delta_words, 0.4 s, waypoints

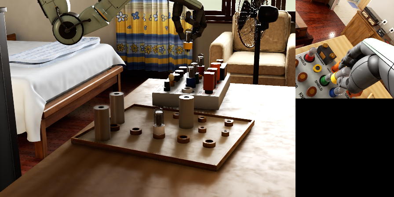R 134 214 1495, -1 100 -1, 99 1 12, 17, tips 20 38 148, 32 75 150, 8 74 150, -13 51 67. Camera 433, -1 28 96, 100 2 0

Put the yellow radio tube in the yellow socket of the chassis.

R right 37 down 54 away 57 ccw 8 tipright 1 close 14t503530488i497485495m499484493r500500500
